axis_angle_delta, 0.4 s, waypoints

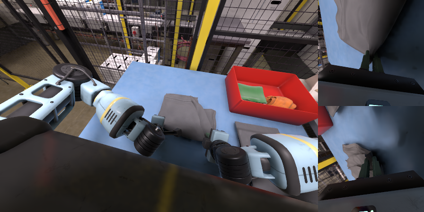R 401 -158 28, 63 0 -78, -77 -1 -63, 10. L 406 69 28, 63 0 -78, -78 0 -63, 10. Base. Head 14 54. Camera 183 18 504, 56 14 -81, 25 -97 0

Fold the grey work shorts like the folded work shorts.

right position: 0.3 0.0 2.1; rotation: 0.12 0.99 0.01 2.3; gripper: 0.5
left position: 0.3 0.0 2.0; rotation: -0.06 1.00 -0.01 2.5; gripper: 0.5
base: 0.0 0.0 0.0
